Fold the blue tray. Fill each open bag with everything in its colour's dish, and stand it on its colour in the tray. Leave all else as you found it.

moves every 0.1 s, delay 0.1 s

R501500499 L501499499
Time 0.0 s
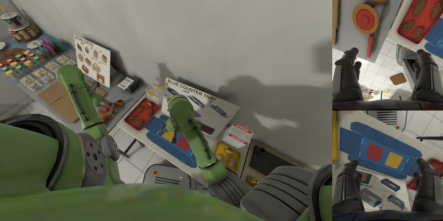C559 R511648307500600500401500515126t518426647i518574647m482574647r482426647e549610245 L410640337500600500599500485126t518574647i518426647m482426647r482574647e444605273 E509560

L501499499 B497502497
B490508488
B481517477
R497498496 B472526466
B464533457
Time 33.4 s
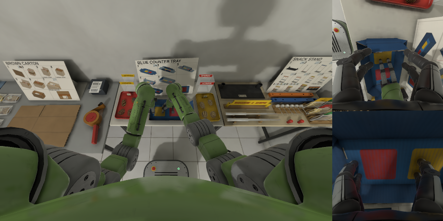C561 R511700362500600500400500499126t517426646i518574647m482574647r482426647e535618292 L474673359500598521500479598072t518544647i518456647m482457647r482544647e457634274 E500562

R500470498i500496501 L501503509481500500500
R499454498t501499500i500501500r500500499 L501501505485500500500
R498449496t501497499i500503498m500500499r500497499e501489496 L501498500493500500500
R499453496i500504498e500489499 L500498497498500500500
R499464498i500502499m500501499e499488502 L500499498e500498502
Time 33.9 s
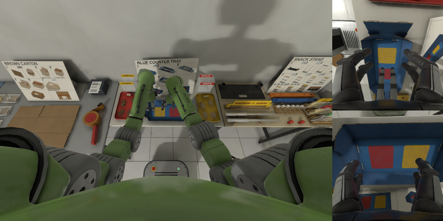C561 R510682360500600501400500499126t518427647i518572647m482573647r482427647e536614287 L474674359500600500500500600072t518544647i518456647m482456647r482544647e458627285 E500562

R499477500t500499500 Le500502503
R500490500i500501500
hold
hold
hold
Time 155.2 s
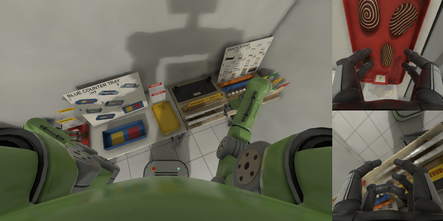C561 R599663337500600500403500525026t518479646i518522646m482517645r482522597e562611271 L346694300500600500409500459072t519544647i518456646m482456646r482544646e415623266 E500562

L501503500500498500500t500491488i500511485m500511485r500489485
L501505500500497500500t500488486i500511486m500511486r500489486
L501506500500497500500t500490490i500510491m500510491r500490491
L501506500t500493495i500503497m500503497r500497497
L501505500500499500500i500503499m500503499r500497499
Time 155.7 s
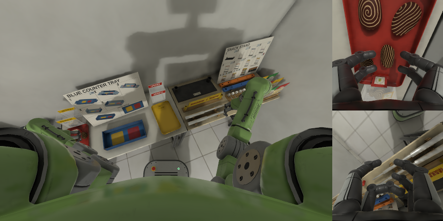C561 R599663337500600500403500525026t518479646i518522646m482517645r482522597e562611271 L347696300500600500410500456046t518531632i518469632m482469632r482531632e415623266 E500562

L501506499t500497500i500504500m500504500r500496500
L501506499t500504504i500503499m500503499r500497499
L500506499t500499500i500508498m500509498r500492498
L500506499i500501499m500501499r500499499
L501505499t500494496i500503499m500503499r500497499
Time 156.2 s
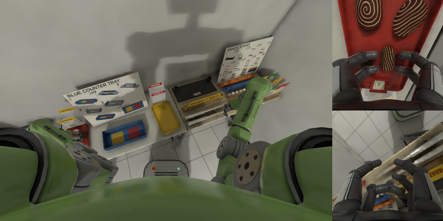C561 R599663337500600500403500525026t518479646i518522646m482517645r482522597e562611271 L347700301500600500411500455036t519528632i518476630m482477630r482524630e414624267 E500562

L501504499t500498499i500498501m500498501r500502501
Lt500499500
hold
hold
Lt500495500i500505500m500505500r500495500
hold
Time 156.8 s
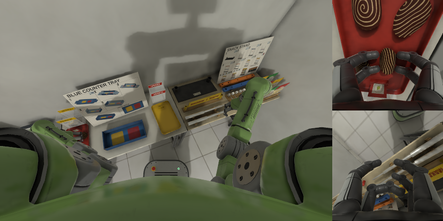C561 R599663337500600500403500525026t518479646i518522646m482517645r482522597e562611271 L347702300500600500411500455034t519525631i518475630m482476630r482525630e414624267 E500562

Lt500495500m500505500
Lt500497500i500505500m500505500r500495500
Lt500501499i500502499m500502499r500498499
Lt500500498i500505497m500505497r500495497
Lt500499498i500505497r500494497
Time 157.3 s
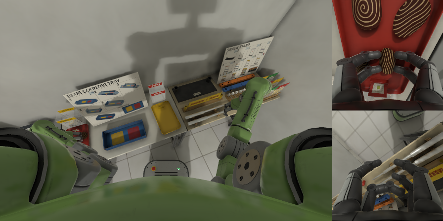C561 R599663337500600500403500525026t518479646i518522646m482517645r482522597e562611271 L347702301500600500411500455025t519520631i518479631m482480631r482521631e414624267 E500562

Lr500495498
Li500504499
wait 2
L500498499
L500495499
L500490500m500503499
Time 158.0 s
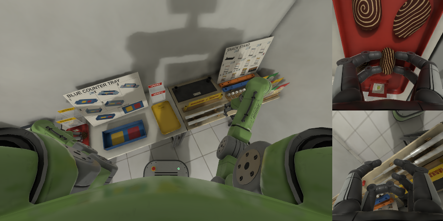C561 R599663337500600500403500525026t518479646i518522646m482517645r482522597e562611271 L347702300500600499411500455024t519521630i518481629m482481630r482521630e414624267 E500562

L501486500
L501482499
L501485499
L500492499
hold
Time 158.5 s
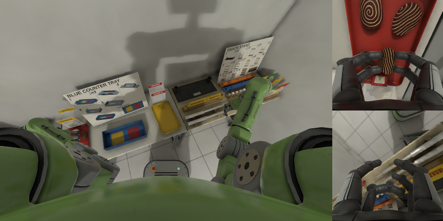C561 R599663337500600500403500525026t518479646i518522646m482517645r482522597e562611271 L347695301500600500411500455024t519521630i518481629m482481630r482521630e415623266 E500562

hold
hold
L504486501
L509472503
L517459506
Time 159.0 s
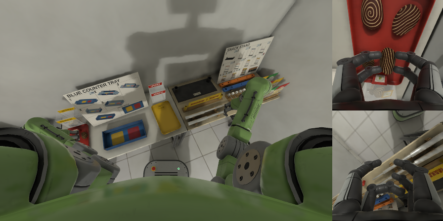C561 R599663337500600500403500525026t518479646i518522646m482517645r482522597e562611271 L347693301500600500411500455024t519521630i518481629m482481630r482521630e416623266 E500562

L526454512500501500500e516494499
L538464524500504499500
L549481535500506499500
L557493539500506499500
L560497538500505499500
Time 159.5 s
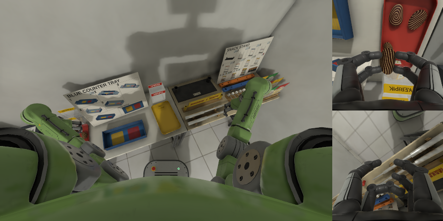C561 R599663337500600500403500525026t518479646i518522646m482517645r482522597e562611271 L366675313499600500408499460024t519521630i518481629m482481630r482520630e429621267 E500562

L563496534500504499500
L565495529
L567494526
L567493523
L568493523500501498500
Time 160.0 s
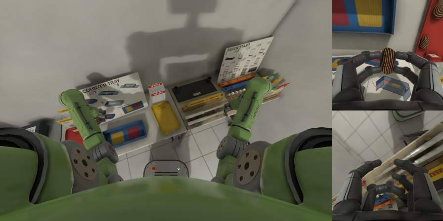C561 R599663337500600500403500525026t518479646i518522646m482517645r482522597e562611271 L395673329498600500407498465024t519521630i518481629m482481630r482520630e439620266 E500562

L568493523
L568493524
L567493523e511495510
L567493523e511496514
L567493523
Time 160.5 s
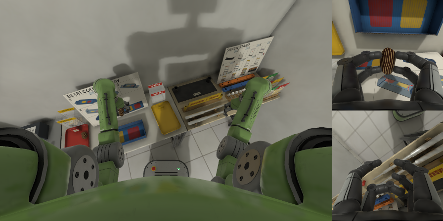C561 R599663337500600500403500525026t518479646i518522646m482517645r482522597e561611271 L431669342499600500406499465024t519521630i518481629m482481630r482520630e447616267 E500562

L568492524
L567492524
L566492525
L563493528
L551494538
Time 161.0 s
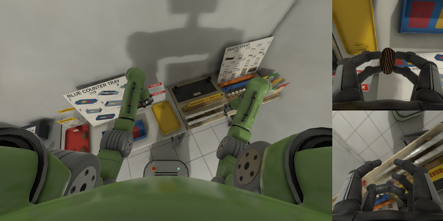C561 R599663337500600500403500525026t518479646i518522646m482517645r482522597e561611271 L469665357499600499406499465024t519521630i518481629m482481630r482520630e457610284 E500562

L537495548
L520497554
L507499555
L500505549
L499511539
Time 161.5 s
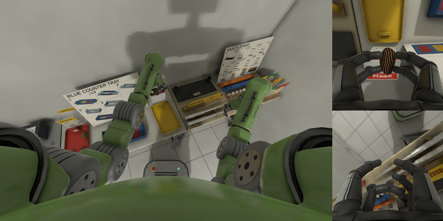C561 R599663337500600500403500525026t518479646i518522646m482517645r482522597e561611270 L482664380499600498406499465024t519521630i518481629m482481630r482520630e464600306 E500562

L499518522
L498520507
L498515499
hold
hold
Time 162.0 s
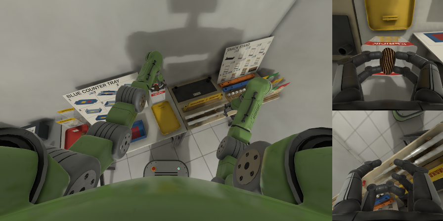C561 R599663337500600500403500525026t518479646i518522646m482517645r482522597e561611270 L482672391500600499406499465024t519521630i518481629m482481630r482520630e465596317 E500562

hold
hold
hold
hold
Lt500497498i500502500
hold
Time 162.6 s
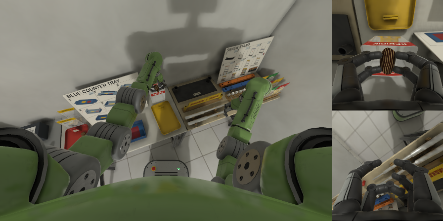C561 R599663337500600500403500525026t518479646i518522646m482517645r482522597e561611270 L482673391500600500406500465024t519521630i518481629m482481630r482520630e465597317 E500562

hold
Lt500499499i500501500m500502499r500498500
L498500499t500501500i500501500m500501500r500500501
Li500499500m500499500r500501500
L499496498t500502500i500498500m500498500r500502500
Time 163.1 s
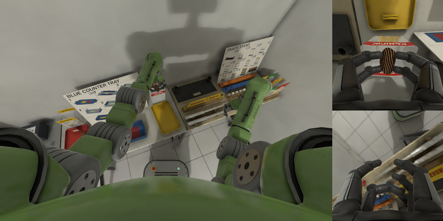C561 R599663337500600500403500525026t518479646i518522646m482517645r482522597e561611270 L482673391500600500406500465025t519522630i518481630m482481630r482520630e465597317 E500562

L500485498t500502500i500497500m500497500r500503500
L500475495t500503500i500496500m500497500r500504500e500499495
L501476478t500508501i500491500m500491500r500509500
L502484458t500511504i500486506m500486505r500513506
L498492442t500510506i500487508m500487507r500512507
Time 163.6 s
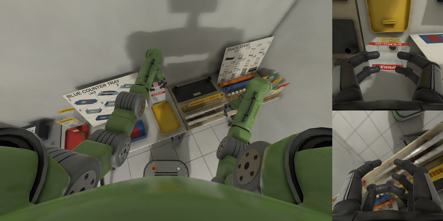C561 R599663336499600500403500525026t518479646i518522646m482517645r482522597e561611270 L482664385500600500406500465038t519528631i518474630m482474631r482527630e465598312 E500562

L493497435i500491506e489528444
L475503440t500502502e483525447
Re501504502 L454506450
L439509461
L432511469
